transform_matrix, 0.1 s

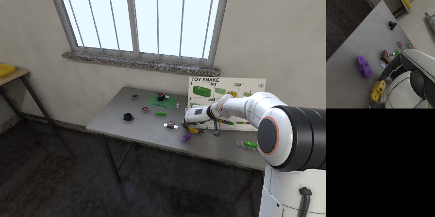R 663 248 21, 30 -1 -95, 5 100 0, 34, tips 22 28 175, 22 105 176, 9 63 90, -14 59 80, -31 59 73. Base. Camera 22 188 678, 73 28 -63, 36 -93 0
matrix: -0.953 0.049 0.300 0.663 0.046 0.999 -0.014 0.248 -0.301 0.000 -0.954 0.021; gripper: 0.034; thumb: 0.022 0.028 0.175; index: 0.022 0.105 0.176; middle: 0.009 0.063 0.090; ring: -0.014 0.059 0.080; little: -0.031 0.059 0.073
base: 0.000 0.000 0.000

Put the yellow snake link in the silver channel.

matrix: -0.952 0.066 0.299 0.662 0.063 0.998 -0.020 0.246 -0.300 -0.001 -0.954 0.029; gripper: 0.020; thumb: 0.023 0.031 0.174; index: 0.022 0.102 0.175; middle: 0.009 0.064 0.089; ring: -0.014 0.060 0.080; little: -0.030 0.059 0.072
